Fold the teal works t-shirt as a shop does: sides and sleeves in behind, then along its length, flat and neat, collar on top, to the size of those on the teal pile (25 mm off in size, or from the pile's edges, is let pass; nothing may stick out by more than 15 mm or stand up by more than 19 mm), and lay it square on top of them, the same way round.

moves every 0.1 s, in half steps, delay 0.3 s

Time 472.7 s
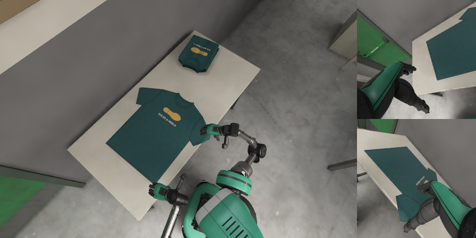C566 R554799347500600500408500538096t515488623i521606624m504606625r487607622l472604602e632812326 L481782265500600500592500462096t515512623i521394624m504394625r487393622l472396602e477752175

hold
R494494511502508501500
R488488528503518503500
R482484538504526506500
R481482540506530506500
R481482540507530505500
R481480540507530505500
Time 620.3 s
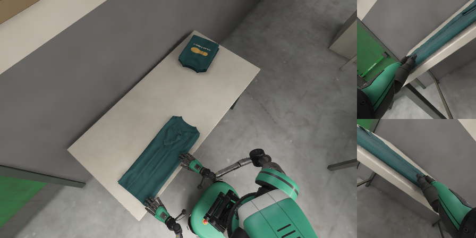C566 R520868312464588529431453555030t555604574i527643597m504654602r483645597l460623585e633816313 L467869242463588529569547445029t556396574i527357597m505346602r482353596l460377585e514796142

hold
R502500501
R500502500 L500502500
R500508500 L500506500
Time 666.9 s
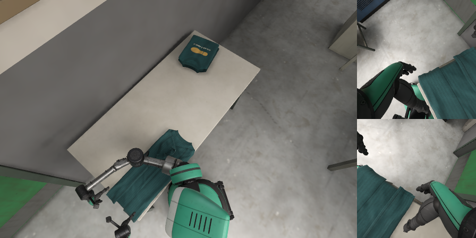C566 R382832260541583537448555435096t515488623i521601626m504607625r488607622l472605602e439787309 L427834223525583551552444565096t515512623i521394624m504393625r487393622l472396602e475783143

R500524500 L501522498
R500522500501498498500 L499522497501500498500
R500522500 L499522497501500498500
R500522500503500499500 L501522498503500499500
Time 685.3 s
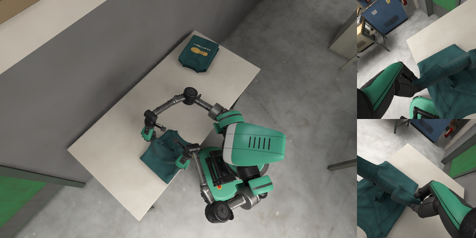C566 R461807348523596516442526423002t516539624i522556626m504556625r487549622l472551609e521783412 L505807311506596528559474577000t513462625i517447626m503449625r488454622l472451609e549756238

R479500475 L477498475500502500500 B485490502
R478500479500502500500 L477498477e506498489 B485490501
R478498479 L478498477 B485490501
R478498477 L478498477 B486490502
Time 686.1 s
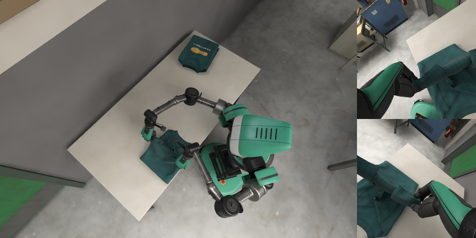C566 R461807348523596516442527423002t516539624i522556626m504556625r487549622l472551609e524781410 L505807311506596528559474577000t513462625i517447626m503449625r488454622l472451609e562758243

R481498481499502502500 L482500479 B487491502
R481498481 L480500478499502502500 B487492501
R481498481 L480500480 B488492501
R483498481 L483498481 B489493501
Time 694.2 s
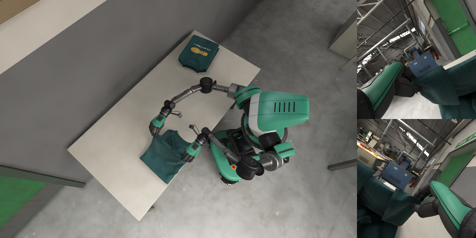C566 R464809354471578445454438436002t516540623i523557626m503557626r487549622l472551609e554802445 L510809314454578458547562563000t513462625i517447626m503449625r488454622l472451609e591751288

hold
R500500500
hold
hold
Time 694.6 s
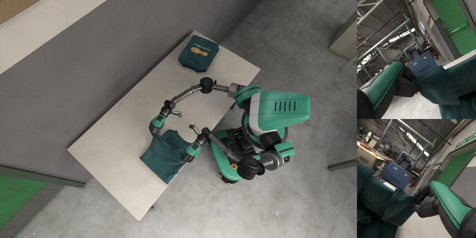C566 R464809353471578445453438437002t516540623i523557626m503557626r487549622l472551609e554802445 L510809314454578458547562563000t513462625i517447626m503449625r488454622l472451609e591751288

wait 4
R505504504 L507504505
R509510510 L511510510
R514516516497500501500 L514516516497500501500
R515518518 L515520518
R517522519 L517522519
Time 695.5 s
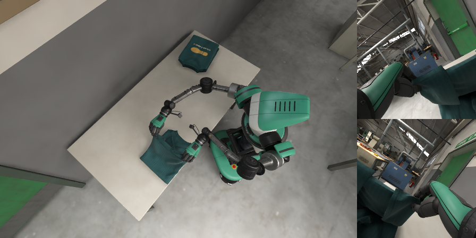C566 R465810354471578445453438436002t516540623i523557626m503557626r487549622l472551609e555802447 L511810314454578458547562563000t513462625i517447626m503449625r488454622l472451609e591752289

R517524519497500501500 L517522519499500502500
R519526519 L519526519
R519528519 L520530520497500501500
R518530521 L520530520e489510524
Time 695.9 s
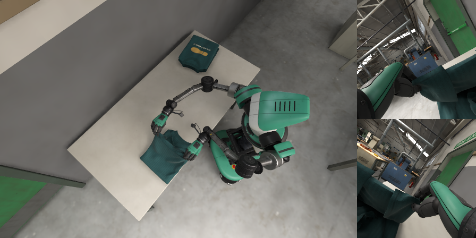C566 R468814358470578444454437437002t516540623i523557626m503557626r487549622l472551609e558805452 L514814318453577457546563563000t513462625i517447626m503449625r488454622l472451609e589754291

R518532521497500501500 L520530522
R520532522 L518530521
R518532521 L518532521497500501500
R517532519 L519532519
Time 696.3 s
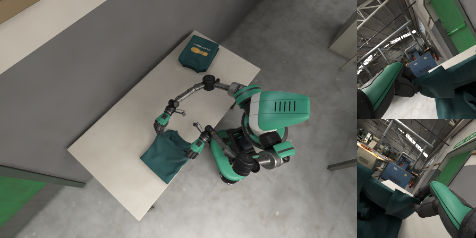C566 R471820362469577444454436438002t516540623i523557626m503557626r487549622l472551609e562809456 L518820322452576456546564562000t513462625i517447626m503449625r488454622l472451609e586757295

R517532517 L517532519e485530512
R515530518499500502500 L515532516e485544499
R515530516 L515532516e486546497
R514530514 L514530514e487550495
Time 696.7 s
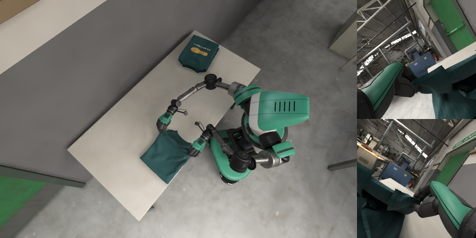C566 R475827366469576443454435439002t516540623i523557626m503557626r487549622l472551609e567812460 L521827327452575455545565561000t513462625i517447626m503449625r488454622l472451609e583762299

R512526513498498499500 L512526513499500502500e489546500
R509524512 L509524510e492538499
R507516509 L507516509e495520507
R507514505 L506512506
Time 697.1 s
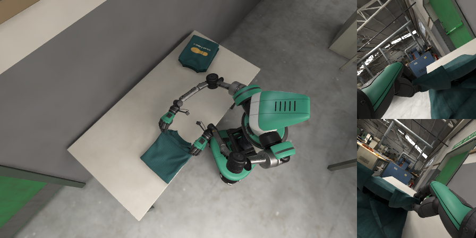C566 R478834370468576443455435439002t516540623i523557626m503557626r487549622l472551609e570815463 L524834330452575455545565561000t513462625i517447626m503449625r488454622l472451609e581772298

L501502503
hold
hold
hold
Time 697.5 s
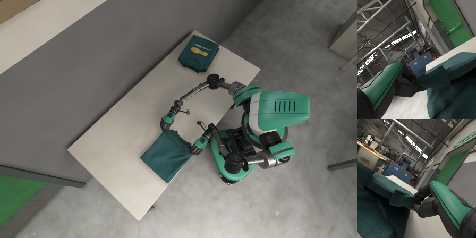C566 R479837371469575442455434439002t516540623i523557626m503557626r487549622l472551609e572816463 L525837332451575455545566561000t513462625i517447626m503449625r488454622l472451609e580775299

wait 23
R501506503 L502506501
R501512503 L501512503
R501518503502502501500 L501518503503500499500
R501522504503502499500 L502522505503500497500e497524497
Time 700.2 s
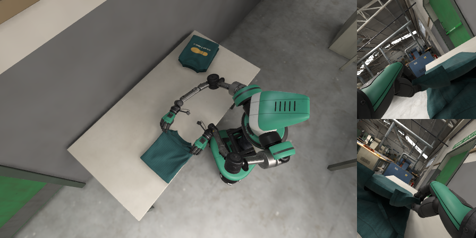C566 R479837371469575442455435439002t516540623i523557626m503557626r487549622l472551609e572817463 L525837332451575455545566561000t513462625i517447626m503449625r488454622l472451609e580775299

R502526505 L502526505e497530497
R502526505503500499500 L503528503503500499500e497528501
R501524504 L501524504503500499500e498524499
R501524503503500499500 L502522505503500497500e499526497
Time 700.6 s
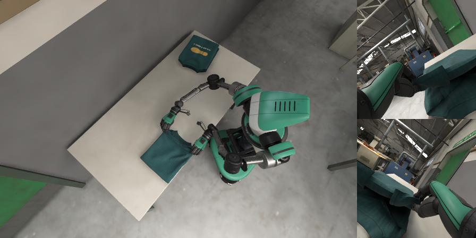C566 R480843372469576443454436439002t516540623i523557626m503557626r487549622l472551609e573818463 L526843333453576456546564562000t513462625i517447626m503449625r488454622l472451609e579780299

R501522503 L503520503e499524497
R501514503 L499514502503500499500e501516498
L502510501
hold
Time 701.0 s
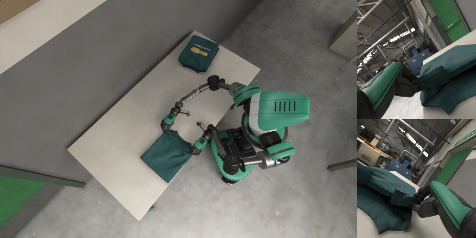C566 R480847373469577444454437438002t516540623i523557626m503557626r487549622l472551609e573820462 L526847333454578457546562563000t513462625i517447626m503449625r488454622l472451609e579785299

R500500500
R500500500
hold
hold
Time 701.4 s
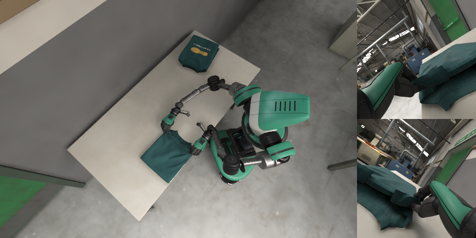C566 R480849373469577444454437438002t516540623i523557626m503557626r487549622l472551609e573821462 L526849334454578458547561564000t513462625i517447626m503449625r488454622l472451609e579786298

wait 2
Rt501518493i498487495m501493497 L499500502t504476490i503517494m501506497r500499500
Rt501511496i498491496m501496497r500503500l500503500 L497498501t503483494i503512496m501503498r500497500l500498500
Rt499496500i498502499m500504499r500510500l500510500 Lt501497498i502496500m501495499r500491500l500493500
R500498500t499495501i499501499m500501499r500507500l501506500 Lt500498499i498497500m501498500r500494500l500495500
R502496501t499489501i499506499m500506500r500511500l501508500 L502498501t501504500i499491500m501493500r500490500l501493500
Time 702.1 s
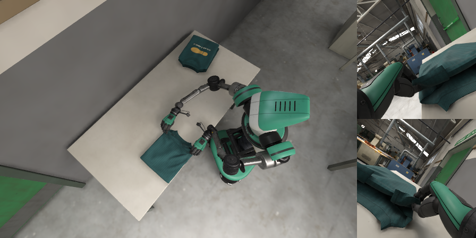C566 R480849373469577444454437438002t516540623i522557626m504557626r487549622l472552609e573821462 L526849334454578458547561564000t515461625i523448626m503449625r488453622l472451609e579786298

R501496503t500492501i500504499m500503500r500505500l500505500 L503496503t501503500i499497498m500497500r500496500l500495500
R503498503t500491500i500508500m500507500r500509500l500507500 L503496503t501509499i499492498m500492499r500492500l500492500
R503498503501498498500t500498500i500502500m500502500r500503500 L503496503t500502500i500499500m500499500r500498500l500496500
R505496504t500495500i500506500m500506500r500507500l500508500 L505496504t500506500i500495501m500494500r500494500l500492500e499492504
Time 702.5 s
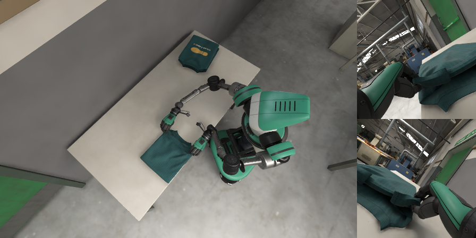C566 R480848373469577444454437438013t515533624i521561625m504561625r487560622l473560609e574820462 L526848334454578458547561564004t515462624i521442626m504444625r488444622l472444609e579786299

R506494506503500497500t500498500i500502500m500503500r500503500l500505500 L506494506503500499500e499490504
R510494512t500493500i500507500m500507500r500508500l500508500 L510496512503500497500t500509500i500492500m500491500r500491500l500491500e500488506
R515492516505500498500 L515494516505500498500t500510500i500490500m500490500r500490500l500490500e500484511
R524496521506500496500m500504500 L523494523506500496500e499484515
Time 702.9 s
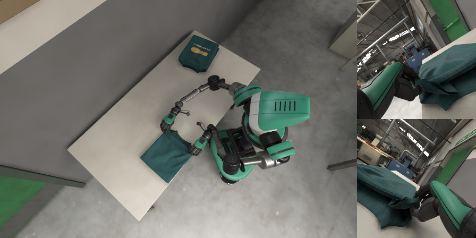C566 R481848374471578445454438437024t515527624i521566625m504566625r487567622l472568609e574819464 L527848335454578458547561564015t515468624i521438626m504438625r488438622l472436609e579785299

R528492529508500495500 L528492529506500494500m500496500e498480516
R528486534509500493500 L529484532509500493500e500476517
R529474532510500491500 L529474532512500491500e502472511
R528460529512500491500 L527458531512500491500e504466506
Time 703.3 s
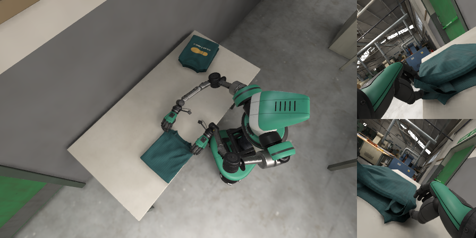C566 R485847378472581448452441435035t515522624i521572625m504572625r487573622l472575609e576814469 L530847339456581462549557566035t515478624i521428626m504428625r488428622l472425609e579781302

R525448526512500491500 L523448525512500491500e506462502
R517438519512498491500 L515440516512500491500e509458488
R509438510512498491500 L509440510510500491500
R503446503509500493500 L503446503506500494500
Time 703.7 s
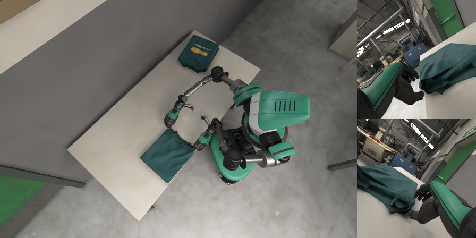C566 R491839386477587455448450430036t515521624i521572625m504572625r487573622l472575609e579804475 L537839347461587469552548571036t515479624i521427626m504427625r488427622l472425609e580774303

R500460500506500496500 L500460500506500496500
R500478500 L500478500
hold
hold
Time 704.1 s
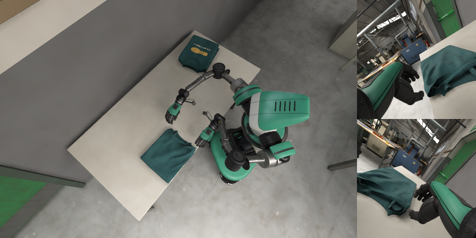C566 R492829387482590461446458427036t515521624i521572625m504572625r487573622l472575609e579799476 L538829348465590474554542573036t515479624i521427626m504427625r488427622l472425609e581769300

hold
hold
hold
hold
hold
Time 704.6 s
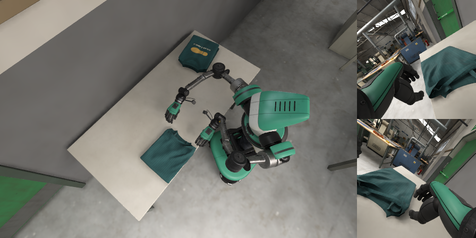C566 R492827387482590461446458427036t515521624i521572625m504572625r487573622l472575609e579799476 L538827348466591475554541573036t515479624i521427626m504427625r488427622l472425609e581768299

Lt512494501i501490500m500496501r500499500
Lt538476494i502469497m500482505r499489501l499497500
Lt551456479i504444483m500453499r498467499l495485497
Lt540440462i504446477m500437486r497449491l491469490
Lt506438455i503464478m500446479r496446480l490461481
Li502486489m500465478l493469480
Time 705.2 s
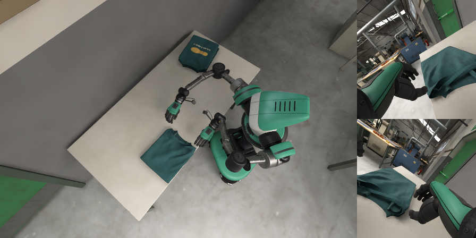C566 R492827387482590461446458427036t515521624i521572625m504572625r487573622l472575609e579799476 L538827348466591475554541573042t551459620i523397623m504407630r487415623l471420609e581768299

Lt486478483i501492492l497483486
Lt492493495i501495494m500492492r499491491l499493493
Lt496498500l499497497
Rt512506501i501510501m500504501 Li500498498r500495495
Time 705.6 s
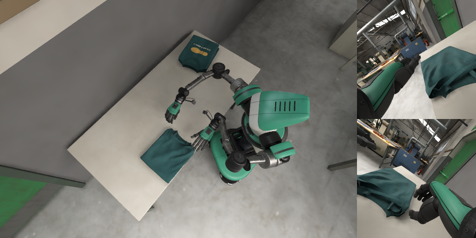C566 R492827387482590461446458427036t515521624i521572625m504572625r487573622l472575609e579799476 L538827348466591475554541573028t559398576i526361601m504350606r483362604l461380588e581768299

Rt539524494i502529499m500517503r499511501l499504500 Lt499500500
Rt552544479i504553487m500550498r498536499l495515498 Lt501500500
Rt540560462i505557474m500567484r496554489l492528492 Lt500500499
Rt505562455i504540475m501554480r497552481l490536483
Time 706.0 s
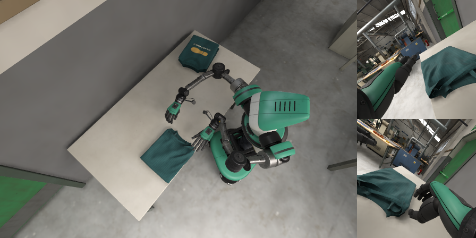C566 R492827387482590461446458427038t529527625i522583626m504578627r487575622l472575609e579799476 L538827348466591475554541573030t555396575i527356596m504347602r482355597l460377585e581768299

Rt488543467i502519483m501528483r497536478l493530481
Rt487522483i501507492m501511491r499518485l496519485
Rt494508493i500503496m500508492r499508492l498510490
Rt497502499i500502498m500506493r500504496
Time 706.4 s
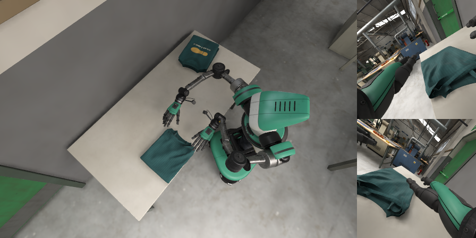C566 R492827387482590461446458427031t563597580i527640600m504645610r483636606l462613595e579799476 L538827348466591475554541573030t555396574i527356597m504347602r483355597l460377585e581768299

R501504498501502503500 L502504501496506499500
R504512495502506505500m500502498 L503512503495512496500
R505518493502506505500 L505516504493518495500
R505518491502506505500 L508518503491520497500
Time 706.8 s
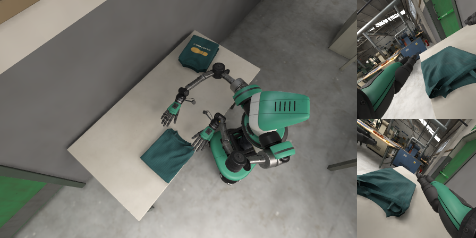C566 R492827387481590461446458427029t556604574i527643596m505652602r482645598l460622585e579799476 L538827348466591475556541572030t555396574i527356597m504347602r483355597l460377585e581768299

R505520491502508505500 L508520503491522497500e503492499
R505522491502508507500 L506524502492524497500e503492497
R505524491500508506500 L506524502492526497500e503494491
R508526490501508504500 L506526500494528500500e504494489
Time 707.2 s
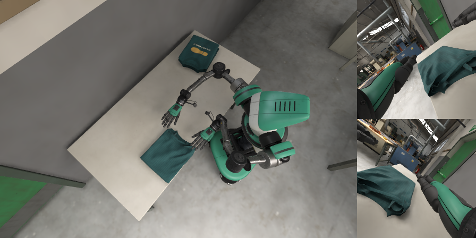C566 R493831386476590464444457429030t556604574i527643597m505654602r483645597l460622585e580799477 L539831349465590474566543561030t555396574i527356597m504347602r483355597l460377585e582767299

R508526490499508504500 L505526498496530501500
R508528490499508502500e500500500 L503528497497530501500
R505530491499508502500 L501530496499532502500
R505532491497508503500 L502534494499534502500e507510464
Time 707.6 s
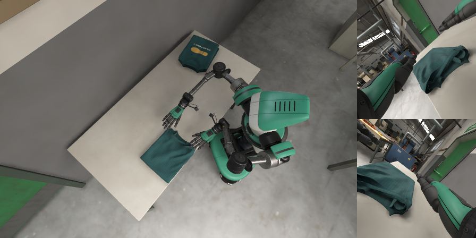C566 R494837384471589466442455432030t556604574i527643597m505654602r483645597l460622585e581800477 L540837349461589477577546544030t555396574i527356597m504347602r483355597l460377585e583766296

R508534490497508501500 L502534494499534502500e506522453
R505532491497510501500 L502534494501532503500e508530450
R505534491499510502500 L502534494501532503500e510532448
R505532491499510502500 L500532494501532503500
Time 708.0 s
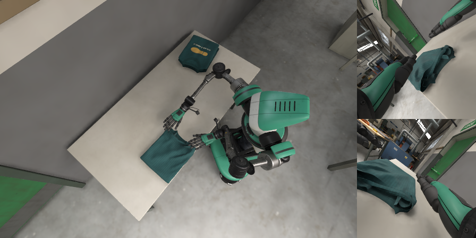C566 R495844382467588466439453437030t556604574i527643597m505654602r483645597l460622585e581801477 L540844349455588486585547523030t555396574i526356597m504347602r483355597l460377585e584768289

R507534492499510502500 L500532489501532503500
R507530492499510504500 L497530486501534503500
R507528492499510502500 L497530484501534503500e524508451
R505528491499510502500 L496528482500532500500e529520442
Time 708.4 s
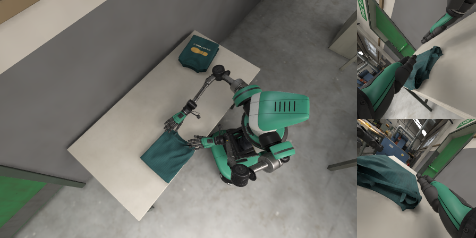C566 R496852380463587468434451443030t556604574i527643597m505654602r483645597l460622585e581807476 L540852347451587499587549500030t555396574i526356597m504347602r483355597l460377585e587772280

R503528492499508502500 L494530481500526500500e529534444
R502534494 L493532483502518501500e525544454
R499534496500502500500 L495534490502510501500e519550466
R501540498 L498540495e512556479
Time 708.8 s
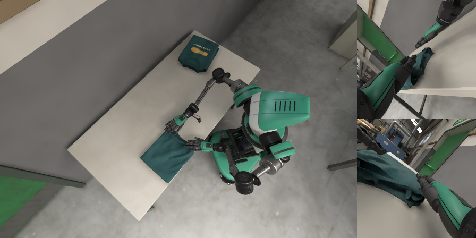C566 R497857379461587470431450447030t556604574i527643597m505654602r483645597l460622585e583815474 L539857344451587509585549483030t555396574i526356597m504347602r483355597l460377585e592776269

R501544498 L499546497e510564484
R499544497 L499542497e510560489
R499530497 L501528498e506540494
R500510500 L500510500
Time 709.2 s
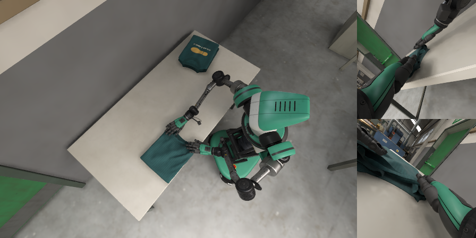C566 R497865378461587470431450448030t556604574i527643597m505654602r483645597l460622585e584820471 L538866343452587511584550479030t555396574i526356597m504347602r483355597l460377585e595787263

hold
hold
hold
hold
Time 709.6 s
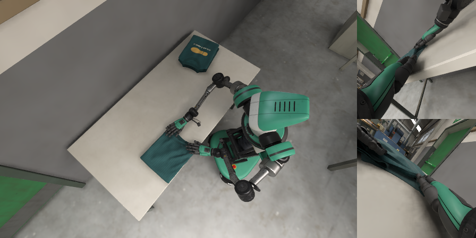C566 R497869378460587470431450447030t556604574i527643597m505654602r483645597l460622585e585823470 L538869343452587511584550480030t555396574i526356597m504347602r483355598l460377585e596792263

R500506500 L500506500
R500510500 L500510500
R500514500 L500514500
R500512500 L500514500
R500510500 L500514500
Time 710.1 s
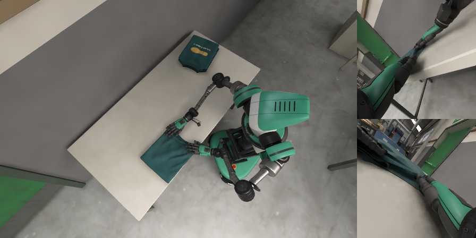C566 R497871378461587470431450447030t556604574i527643597m505654602r483645597l460622585e585823470 L538871343452587511584550480030t555396574i526356597m504347602r483355598l460377585e596793263

R500508500r500499500 L500514500
R500508500 L500514500
R498510499i500499501 L500514500m501501501
R498510499m500499501 Lr500502502l501502502
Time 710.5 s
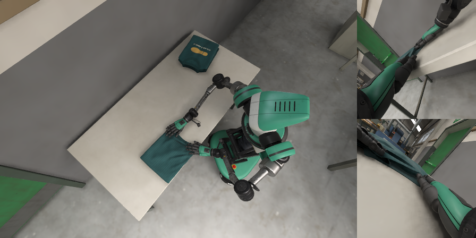C566 R497873378460587470431450448030t556604574i527644596m505654601r482645597l460622585e585825469 L537873343451586511584550480030t555396574i526356597m504346601r482354596l460376584e596795263

R500510500500500500500i500499502 L501512498r500503503l501503503
R500512500r500499502 L500512500m501502503
R500512500m500498502 L502514501i500501501m501503503r500504504l501504504
R500514500i499497503 Ll501504505
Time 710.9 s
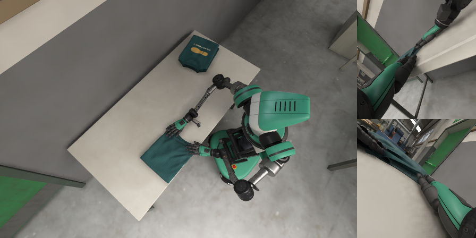C566 R497874378460586469431449448031t556604574i527645595m504654601r482645596l460622585e586826469 L537874343450586511583551480031t555396574i527356596m504345600r482353595l460375583e596796263

R498516499m500498503 L501516498m500503504r501504505l501505505
Ri500497504r500498503 Lm500503504r501504505l501505506
R498516499i500497504m500497504 L503516499m500504504
R498518499r500497503 Lt501500501m500504504r501505506l501505506
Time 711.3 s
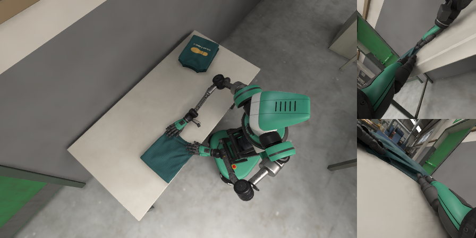C566 R497874378460587470431450447031t556604574i527645595m504655600r482646596l460622585e586826469 L537874343449585511583552480030t555396574i527356596m505345600r482354595l460376583e596797264

Ri500497504m500496504r500498502 L502518501l501506507
Ri500496504r500498502 Li501501501m500504504r501506506
Rm500496504r501497503
Ri500496504 Lr501506506l502506507
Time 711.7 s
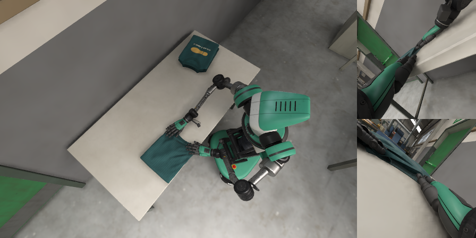C566 R497874378460587470431450447031t556604574i527645595m504654601r482645597l460622585e585826469 L537874343449585511583552480030t557396574i527356596m504346601r482354596l460376583e596797264

Ri500495504 L503518499m500504504l502507507
R498516499i500495505 Li500501501m500504505r501506507
Rm500496505 Lt499500501l502507507
Lt498500501
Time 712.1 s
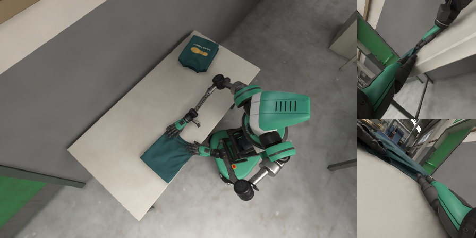C566 R497874378460587470431450447030t556604574i527644596m504654601r482645597l460622585e585826469 L537874343449585511583553480030t557396574i527357597m504347601r482355596l460376584e596797264

Ll502507508
Lt499500500
R500518500i500496505
Lr501506506
Lt499500500
Lt499499500i500500501
R498514499 L502516501t499499500r501506506
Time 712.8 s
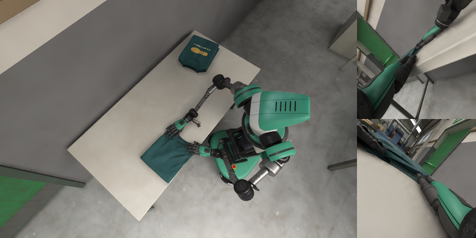C566 R497874378460586470432450447030t556604574i527644597m504654602r482645597l460622585e586826469 L537874343448585511582553479029t555396574i527357597m505347602r482355597l460377585e596797264

R498496499 L502498501502502488500m499503504e507494492
R496476499501500496500r501498503 L501478503501502485500t501501500e516488480
R494458498 L497462503500502487500t499500500i500500499r501505506
R493450495501498496500 L494454504502502490500t502501500m500501501r501502503
R489456494i500502498m500502498r500501498 L491454507503502492500i500500499m500498498r500498499l500501500
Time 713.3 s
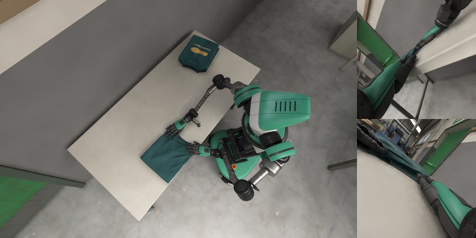C566 R497873378460586469431450448028t556604574i527642599m504652604r482644598l460622585e585824469 L537872343450586511583551479028t554395574i527357598m504348604r483357599l460379587e597796262

R484464492501496498500i500504496m500503496 L488462509501502496500i500501500m500497496r499496495l499496495
R472474484501490498500r499502498 L477474511501506498500i500501500r499496495l498494494e493476508
R459480477500486500500 L465482515501506498500i500497496m500498497e486478514
R451492472500486500500 L457494519501506498500m500497496r500498498l499497497e482488519
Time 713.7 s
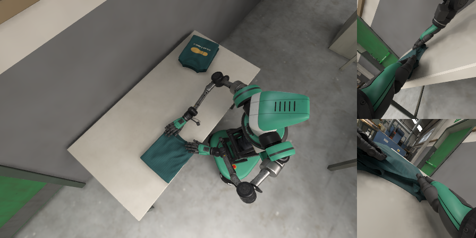C566 R495864377462588470431452446027t556604574i527641600m504651605r483643599l460622585e581818470 L536864344456589513586546478027t555396574i527359601m504348604r483359602l462384592e598790260

R449504471500486500500 L456504520500508500500m500497496e481500523
R453512472500488500500r500500499 L461514520
R460520475500492500500r500500499 L469524516500504500500
R476532485500496500500r500500499 L481534510
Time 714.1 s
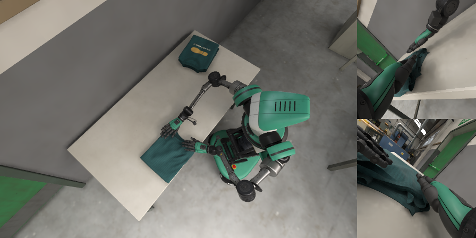C566 R486861371466588467436452440029t556604574i527643597m504653602r482645598l460622585e571813464 L529861347457589515586545475027t556396574i526360601m504349605r482355598l460377585e595787264

R491540495 L494540504
R500548500 L502546501e497534508
R502548501 L504548499e497532508
R502532501 L504534501e498520506
